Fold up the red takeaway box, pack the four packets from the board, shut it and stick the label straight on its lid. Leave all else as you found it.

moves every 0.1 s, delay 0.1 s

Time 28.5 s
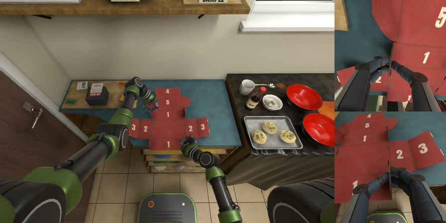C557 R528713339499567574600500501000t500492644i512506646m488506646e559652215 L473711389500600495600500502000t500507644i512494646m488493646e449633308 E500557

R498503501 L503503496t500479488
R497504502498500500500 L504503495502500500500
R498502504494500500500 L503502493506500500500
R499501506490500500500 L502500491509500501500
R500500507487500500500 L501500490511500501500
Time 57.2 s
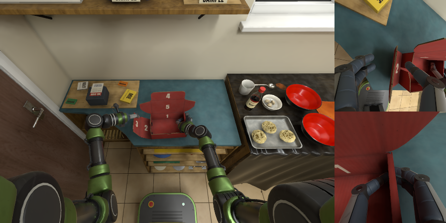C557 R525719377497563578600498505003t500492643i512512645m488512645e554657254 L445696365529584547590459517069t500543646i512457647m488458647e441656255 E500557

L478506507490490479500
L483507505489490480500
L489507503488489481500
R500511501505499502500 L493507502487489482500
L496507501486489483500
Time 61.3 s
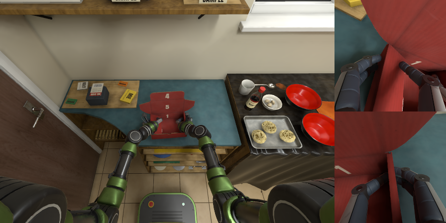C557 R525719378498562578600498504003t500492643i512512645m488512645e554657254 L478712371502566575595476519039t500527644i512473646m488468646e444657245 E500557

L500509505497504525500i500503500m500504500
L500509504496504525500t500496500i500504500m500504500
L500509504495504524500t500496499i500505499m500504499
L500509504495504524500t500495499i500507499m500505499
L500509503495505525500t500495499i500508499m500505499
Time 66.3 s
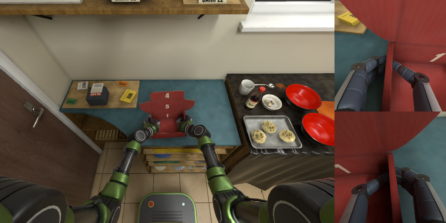C557 R525719379499562579600495505003t500492643i512513646m488512645e553657255 L474718375491561579600504508003t500508643i512488646m488488644e444657250 E500557

hold
L500514499t500483491i500518493m500513495
L500516499t500488495i500513495m500508497
L500518499t500492497i500510497m500505499
L500520499t500494498i500508497m500504499
Lt500496499i500507498m500502500
Lt500497499i500507498m500502499
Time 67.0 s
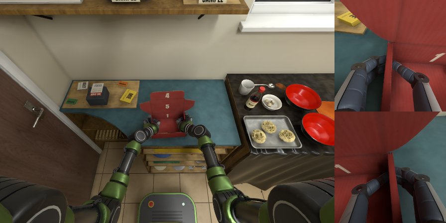C557 R525719379499562579600496504003t500492643i512513646m488512645e553657256 L474718376492560580600503507005t500509643i512486646m488487645e444657251 E500557

Lt500498499i500506498m500502499
Lt500499500m500501500
hold
Lt500500501i500506499
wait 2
R500507498500497504500t500512494i500489496m500491496 L499512498499499497500i500503499m500501500
R502504498496497504500t500500501i500499500m500499500 L499506497495500496500i500500499m500501500
Rt500499500i500501500m500501500 L499504497t500501500i500499500m500498500
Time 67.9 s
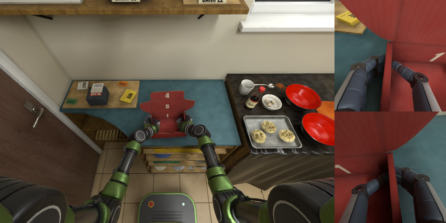C557 R525719379498564577600498504004t500492643i512513646m488513645e553657256 L474718375492562578600504507007t500510645i512485647m488485646e444657251 E500557

R502501498t500498500i500503500m500503500 L500500498499500496500t500502499i500497500m500496500
R502491497t500497499i500504500m500504500 L500488497t500504499i500495500m500495500
R502480494t500490500i500508500m500509500 L500478494t500511500i500492500m500492500
R502469488502499501500t500485501i500509501m500509501 L501467488t500513501i500492500m500492500
R501462481t500487502 L502461481t500511501m500495500
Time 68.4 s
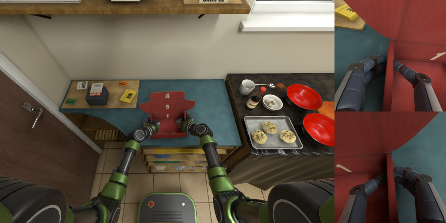C557 R526716376495565576600500506018t500484643i512519646m488519646e554657250 L474715372494565576600501508021t500517644i512479647m488479646e444657245 E500557

R501458474t500493502m500504501 L502458473
R502455469500500500500t500495501i500505500m500505500 L500456471500500501500t500505501i500497500m500497501
R504451470497499501500t500488500i500513500m500512500 L486454481494501507500t500512501i500489500m500489501
R507447473494498503500t500481500i500520500m500520500 L468452494488502514500t500519500i500481500m500481500
R510445474491499503500t500483500i500517500 L451452504484504518500t500525500i500475500m500475500
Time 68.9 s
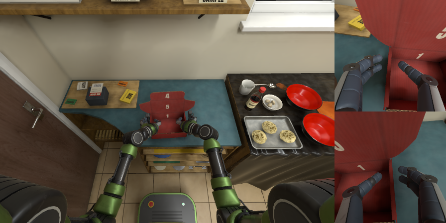C557 R527698366494566575600500507046t500468645i512531647m488530646e555657239 L473699363493566575600504506044t500531646i512470647m488470647e442656237 E500557

R514446473489499502500 L442453506484507518500t500527500i500472500m500472500
R516448469488501501500 L440452507485511513500t500527500i500476500m500472500
R518450465488502500500 L441450509487514508500t500524499i500476499
R520453461488503498500i500501500 L444449516490513501500m500486499
R522456459488504497500 L446450523492509496500m500492499
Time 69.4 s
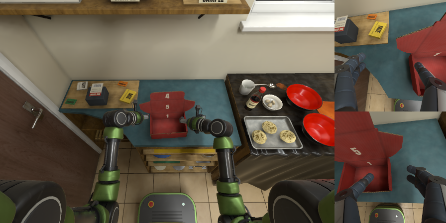C557 R532677354492576565600504507073t500454646i512544647m488544646e554656235 L451680366488578562597522491122t500571646i512431647m488433647e443657252 E500557

R523459457488505496500 L447453531493502492500
R522463458489506496500 L448455537493494489500
R516474469492505497500 L449458540492486487500
R510486482 L452461539491481487500
L465472528493484490500
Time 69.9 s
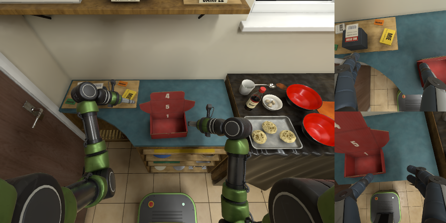C557 R540663339499584554600500501073t500454646i512544647m488544646e553656232 L433663377497584554599511490126t500575645i512426646m488426646e437652273 E500557

hold
hold
L499497499500498500500
hold
hold
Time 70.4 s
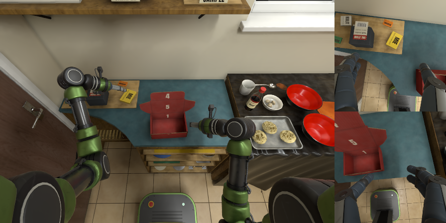C557 R541662338500585553600500500073t500454646i512544647m488544646e553656232 L424657384497587548600502504126t500575645i512426646m488426646e432648283 E500557

R500500499
hold
hold
R501499497 L500499498
R501498496 L500499497
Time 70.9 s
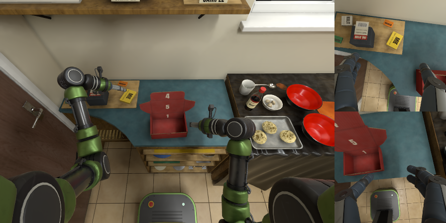C557 R541662337500585553600500500073t500454646i512544647m488544646e553656232 L424657384496587548600502504126t500575645i512426646m488426646e432648283 E500557

R501498496
L500499497
hold
hold
hold
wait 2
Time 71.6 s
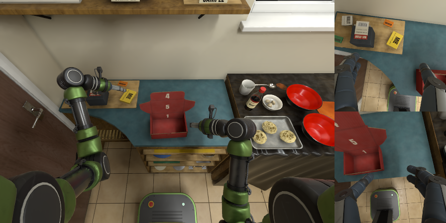C557 R541662337500585553600500500073t500454646i512544647m488544646e553656232 L424656383496587548600502504126t500575645i512426646m488426646e432648283 E500557

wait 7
R501500499 L500500499
R501504499e500505502 L500504499e500504501
R501512499e500512502 L500511499e500512501
R500521499e500521501 L500520499e500520501
R500529499e500526500 L501528499e500526500
R500533499e500528498 L501533499e501529498
R500532499e500528499 L501532499e501529499
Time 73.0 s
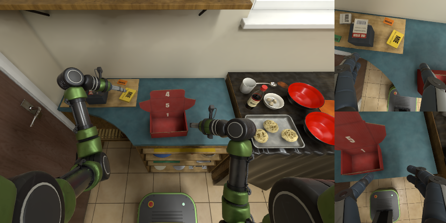C557 R541663337500585553600500500073t500454646i512544647m488544646e553657231 L424657384496587548600502504126t500575645i512426646m488426646e432649283 E500557

R500530498e500528500 L500530499e500528500
R500529498e500528501 L500529499e500528500
R501528499e500529501 L500528499e500528500
R501527499e500529502 L500527499e500528501
R501528499e500529502 L500527499e500528501
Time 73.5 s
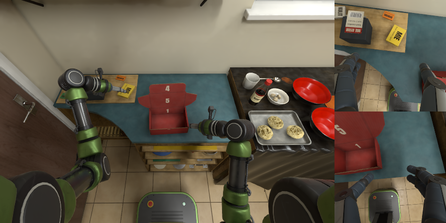C557 R541664337500585553600500500073t500454646i512544647m488544646e553657231 L424658384496587548600502504126t500575645i512426646m488426646e432649283 E500557

R500528499e500529502 L500527499e500528501
R500528499e500529502 L501527499e500528501
R500524499e500529504 L501524499e499528502
R500518499e500526506 L501518499e499524503
hold
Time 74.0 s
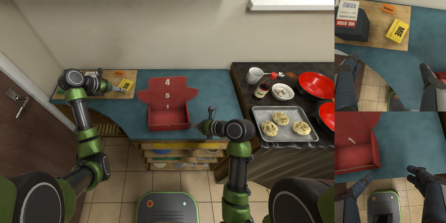C557 R541663337500585553600500500073t500454646i512544647m488544646e553657231 L424658384496587548600502504126t500575645i512426646m488426646e432649283 E500557

L500503499
hold
hold
B500501499
B500508493
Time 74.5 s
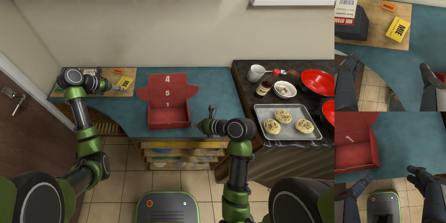C557 R541662337500585553600500500073t500454646i512544647m488544646e553656232 L424656384496587549600502504126t500575645i512426646m488426646e431648283 E500557

B501520483
B503534471
B504546461
B505555454
B506561449
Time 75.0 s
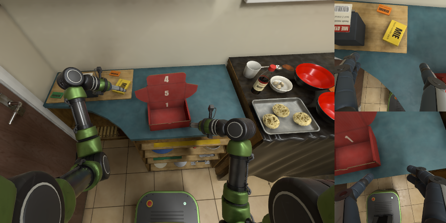C557 R540662337500585553600500500073t500454646i512544647m488544646e549656231 L423656384496587548600502504126t500575645i512426646m488426646e428648285 E500557

B506564445
B506565444
B506563446
B506558451
B505550457
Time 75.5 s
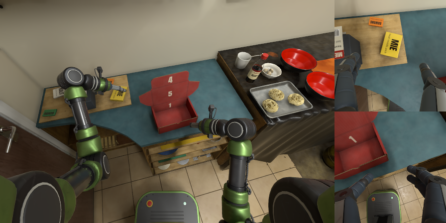C557 R541662337500585553600500500073t500454646i512544647m488544646e551656231 L424656384497587549600502504126t500575645i512426646m488426646e430648285 E500557

B503540465
B502528475
B501514487
hold
hold
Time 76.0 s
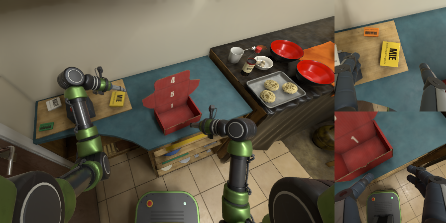C557 R542662337501585553600499500073t500454646i512544647m488544646e555656231 L425657384497587548600502504126t500575645i512426646m488426646e434648283 E500557

hold
hold
hold
hold
hold
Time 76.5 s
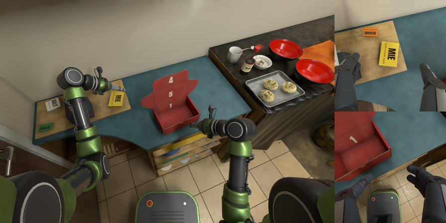C557 R541662337500585553600500500073t500454646i512544647m488544646e553656232 L424656384496587548600502504126t500575645i512426646m488426646e432648283 E500557

hold
R505500499500501500500 L501502500499500500500t500499500i500501500m500501500
R524499500500507500500 L500517507492501500500t500490500i500510500m500510500
R546499501500515500500 L498535515483501500500t500487500i500512500m500512500
R564498499500521500500 L498551520474502500500t500488500i500511500m500512500
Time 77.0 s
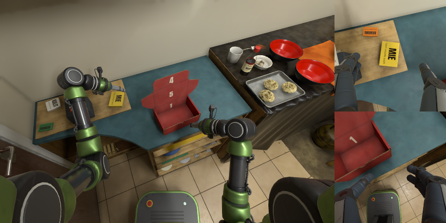C557 R544662337502585553600500496073t500454646i512544647m488544646e552656232 L423659385497589545600502504120t500570646i512432647m488432647e431646287 E500557

R573499497500523500500 L499555519470502500500t500497500i500501500m500501500
R575499491501524500500 L501541512477502500500t500487502i500510502m500510502
R572499487501523499500 L502522504t500497500i500501500m500501500
R552498487501517499500 L501507499t500487501i500510501m500510501
R529498491500510499500 L501500497499500500500t500502499i500499499m500499499
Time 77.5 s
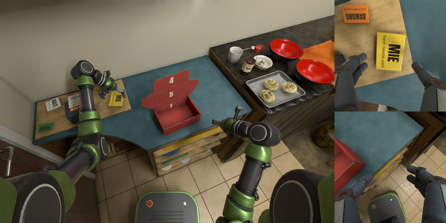C557 R570662335516585550595501469073t500454646i512544647m488544646e548656231 L423676389498599517600502501096t500556647i512443648m488443648e429639298 E500557

L500499498t500495500i500503500m500503500
Lt500505499i500498499m500498499
R501500500 Lt500504499
hold
hold
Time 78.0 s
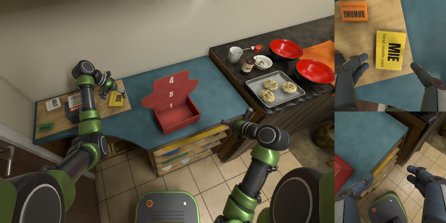C557 R577662334521585549592500461073t500454646i512544647m488544646e547656232 L423676390498599516600502501096t500557646i512443647m488444647e429639299 E500557

hold
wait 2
L500499499
hold
hold
L497512501t500498500m500501500
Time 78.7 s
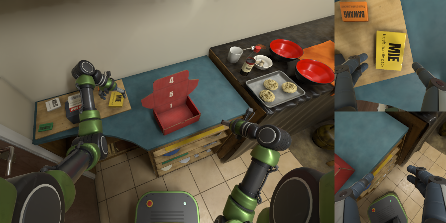C557 R577662334521585549592500461073t500454646i512544647m488544646e547656232 L423676390498599516600502501098t500558645i512443647m488443647e429639299 E500557

L495525503t500494500i500503500m500503500
L495532503t500499500i500501500m500501500
L496530502t500495500i500504500m500504500
L498520500t500501500i500502500m500501500
hold
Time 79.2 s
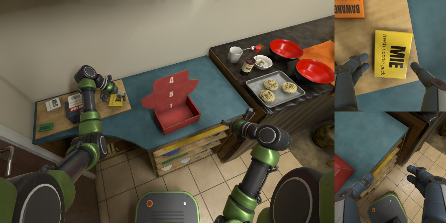C557 R577662334521585549592500461073t500454646i512544647m488544646e547656232 L422686391498599515600502501090t500553645i512446647m488446647e429638299 E500557

hold
hold
Lt500495500i500504500m500504500
hold
Lt500495500i500504500m500505500
Lt500499500i500505500m500505500
